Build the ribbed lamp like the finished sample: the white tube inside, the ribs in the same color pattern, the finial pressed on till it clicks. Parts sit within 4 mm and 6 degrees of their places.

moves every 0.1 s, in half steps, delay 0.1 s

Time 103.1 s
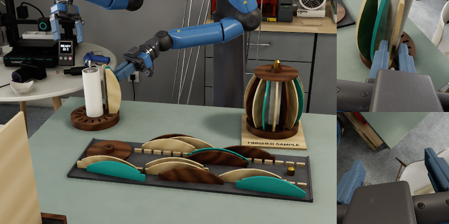C526 R406637679514585449434469431094e460615751 L453654633430535437433501575017e570618678

L514456495502502481500
L509456489501502478500
L504454485503502477500
L503454480504502475500
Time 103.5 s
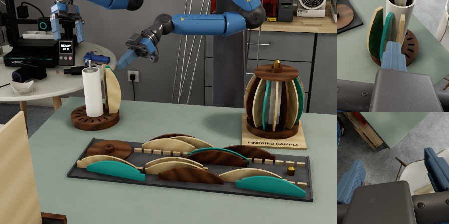C526 R406637679514585449434469431094e460615751 L456645632435546439435509576000e573617680

L502458474502502474500
L498460463504504472500
L495466454504506468500
L497478442507508465500
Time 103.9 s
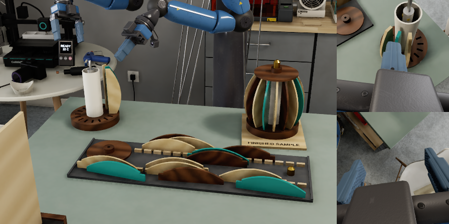C526 R407637679514585449434469431094e460615751 L456635625445560443440519578000e564621683

L499488429508510463500
L512502419508512463500
L527516412510514465500
L538530411510514467500
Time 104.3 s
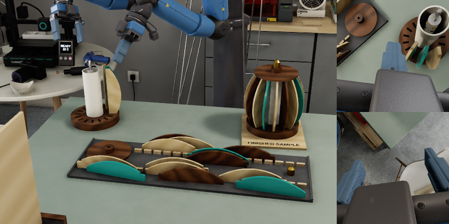C526 R406637679514585449434469431094e460615751 L457634609459577451454529584000e541626680

L545538411512516469500
L551544413512518471500
L555546416512518471500
L558546418512516471500
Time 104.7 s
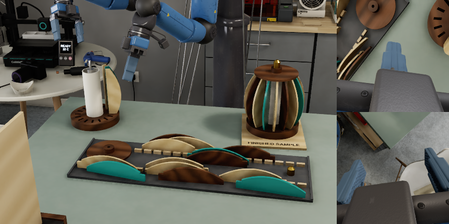C526 R406637679514585449434469431094e460615751 L468643589472589464473529592000e528626669

L561546421512516471500
L564546423515518471500
L566542424516520472500
L570540425515520474500
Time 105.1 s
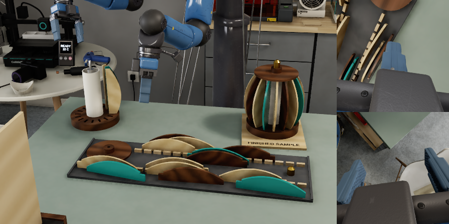C526 R406637679514585449434469431094e460615751 L481653571488597477491522597000e522624654

L573540428514520473500
L572538432515520471500
L569536437516520472500
L561534446514518475500
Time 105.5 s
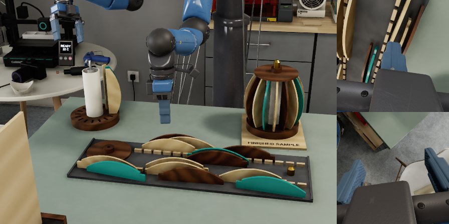C526 R406637679514585449434469431094e460615751 L497662556505599490510509599000e520618638

L550534458510516480500
L529534475507510488500
L510532490502504494500
L501518498
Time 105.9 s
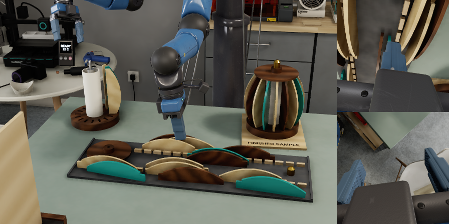C526 R406637679514585449434469431094e460615751 L506670548517599497520499598000e519612627

hold
hold
L500500500
L500504500
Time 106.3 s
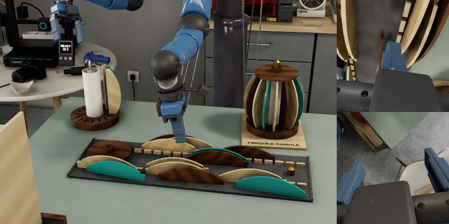C526 R406637679514585449434469431094e460615751 L506672548517598497521500598000e519612626

L500522500
L500540500
L498540499
L501532498
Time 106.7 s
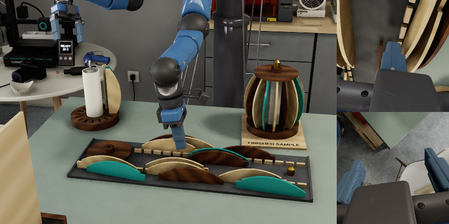C526 R406637679514585449434469431094e460615751 L506678548517598497520500598000e518612626

L507518498
L515506497
L524502495
L532500494
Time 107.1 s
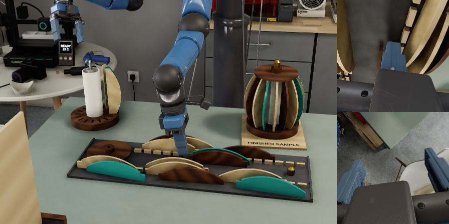C526 R406637679514585449434469431094e460615751 L508681547517598497521500598000e519612625

L536500492
L538500494
L536498492
L530498493
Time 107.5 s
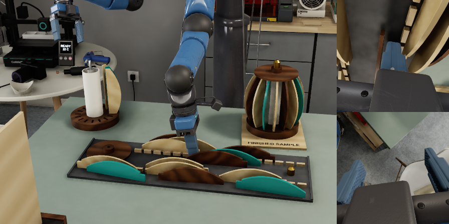C526 R406637679514585449434469431094e460615751 L516681545517598497521500598000e522612625

L518500496
L507500500
hold
hold
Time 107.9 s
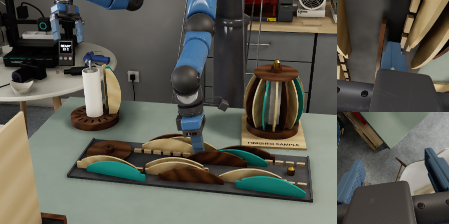C526 R406637679514585449434469431094e460615751 L519681545517598496521500598000e524612625

L497478500
L493454500500500500517
L492436494499500494500
L494432488498500486500
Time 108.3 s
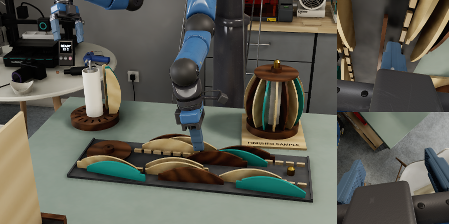C526 R406637679514585449434469431094e460615751 L519675544518598496521500598000e523612625

L492456481496500482500
L492490481496498479500
L494516488498498486500
L498526493499500494500
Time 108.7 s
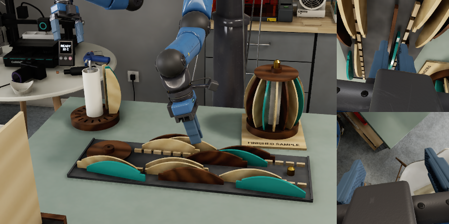C526 R406637679514585449434469431094e460615751 L517668541531595494520500598017e519610622

L501518498
hold
hold
hold
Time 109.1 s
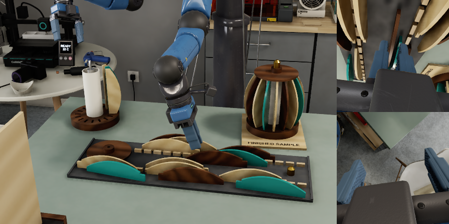C526 R406637679514585449434469431094e460615751 L517671540532595494520500598017e519609621

hold
hold
L500514500
L500530500
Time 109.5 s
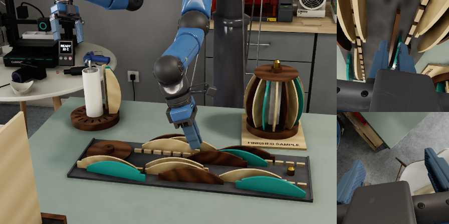C526 R406637679514585449434469431094e460615751 L517671540532595494520500598017e519609621

L500538500
L499538502
L500532500498500499500
L500524500
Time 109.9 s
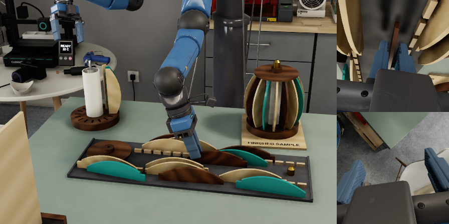C526 R406637679514585449434469431094e460615751 L517680541532595494520500598017e518608620

hold
hold
L502500501
L502500501500500500483
hold
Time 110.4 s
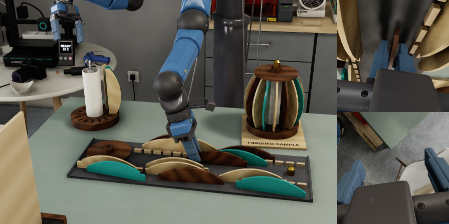C526 R406637679514585449434469431094e460615751 L517682540532594493520500598017e518607619

hold
hold
hold
hold
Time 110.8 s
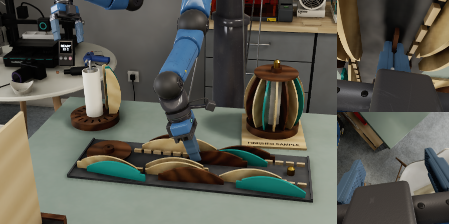C526 R406637679514585449434469431094e460615751 L517682540533594493520500598005e518607619

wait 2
L500476500
L499450502
L493434510498496503500
L484430521494492508500
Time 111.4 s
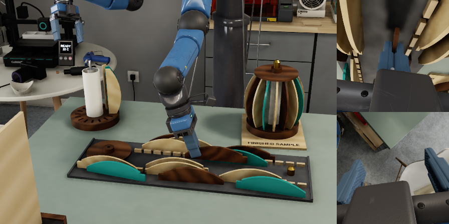C526 R406637679514585449434469431094e460615751 L517677540532594493520500598005e518608621

L466440542489486514500
L449456559487482520500
L442468569485478523500
L440470572482476524500
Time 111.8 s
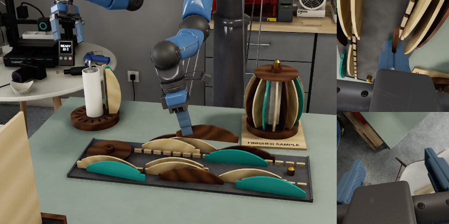C526 R406637679514585449434469431094e460615751 L510664549523597488510510599005e519615632

L439472577482478524500
L438474578483478525500
L438474578483478525500
L440472578483478525500
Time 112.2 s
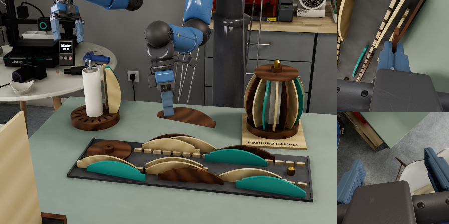C526 R406637679514585449434469431094e460615751 L496658565508597477490524597005e522623649

L440472578485478526500
L441472581484478528500
L442472579482478527500
L445472579482478527500
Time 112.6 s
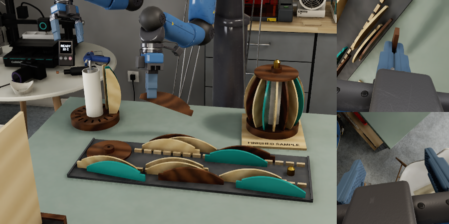C526 R406637679514585449434469431094e460615751 L483651582495593465469532590005e527626665

L448472578484480528500
L450474578485480526500
L455474579485480526500
L460476575484482528500
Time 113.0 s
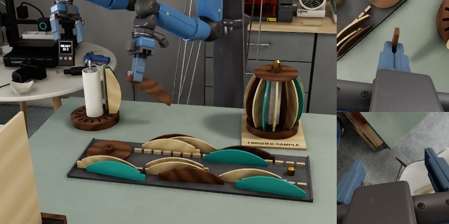C526 R406637679514585449434469431094e460615751 L471645600484586451449535578005e536627677

L464480570485484529500
L468484568485484529500
L471486564486484527500
L471490561486484527500
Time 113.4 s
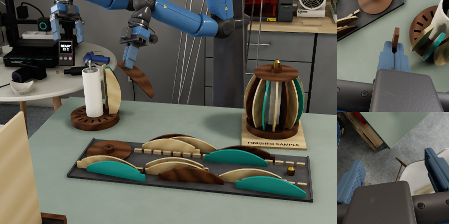C526 R406637679514585449434469431094e460615751 L463640616474574438432531566005e548625680

L471494558486486527500
L471496558485486529500
L470498555485486529500
L468500551485486529500
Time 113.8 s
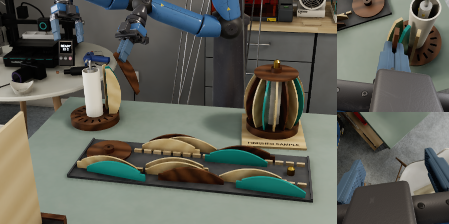C526 R406637679514585449434469431094e460615751 L457638629467560427419522554005e553624674

L467500546484484531500
L465502539484486531500
L464504528485488526500
L466506512487488523500
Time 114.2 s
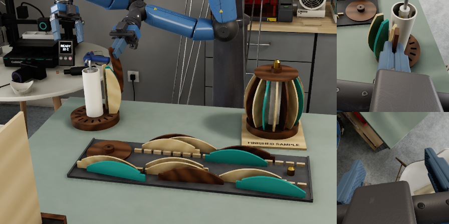C526 R406637679514585449434469431094e460615751 L449639640464543417410508543005e547625670

L472508481493494515500
L477512455
L484514452500500500500
L488512463
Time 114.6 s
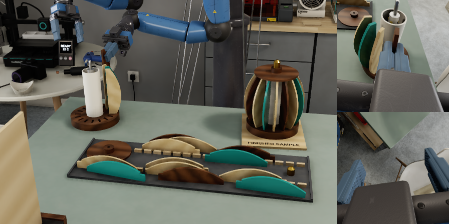C526 R406637679514585449434469431094e460615751 L443641637464533413407500538005e542626672

L493506480
hold
hold
hold
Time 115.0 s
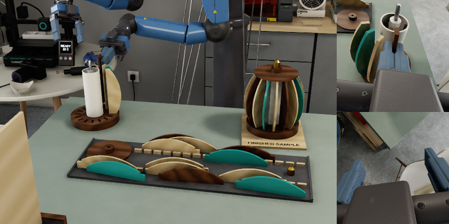C526 R406637679514585449434469431094e460615751 L441642631465533413407500538005e541626673

L499504494
L496510489
L496512492
L500514497
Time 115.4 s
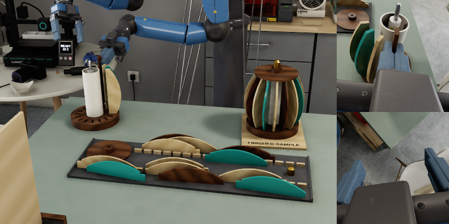C526 R406637679514585449434469431094e460615751 L440643630464533413407500538005e541626673

L500514500
L500512500
L502510501
L502510501
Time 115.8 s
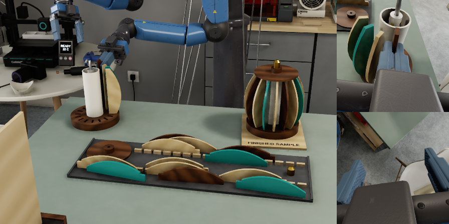C526 R406637679514585449434469431094e460615751 L440646630465533413407500538005e540626673

hold
hold
hold
L500506500500502500500
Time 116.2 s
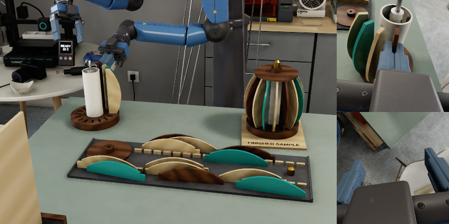C526 R406637679514585449434469431094e460615751 L440648630465533413407500538005e541626673

L503512500500504500500
L506508499500510500500
L507502498500516500500
L509500495501524498500
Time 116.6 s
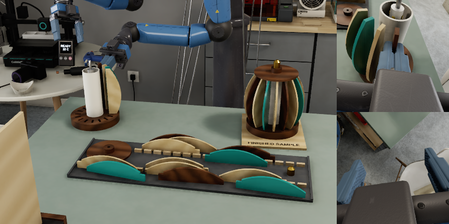C526 R406637679514585449434469431094e460615751 L441649630460533415409500542005e543626673

L512500491500530497500
L512500491498534499500
L512500491498534499500
L510500493498530499500
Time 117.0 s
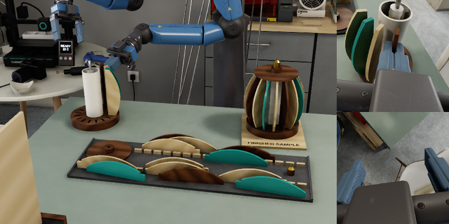C526 R407637679514585449434469431094e460615751 L443649628443534425420500561005e555624674

L506500495498526499500
L505500496498520499500
L504500498498514499500
hold
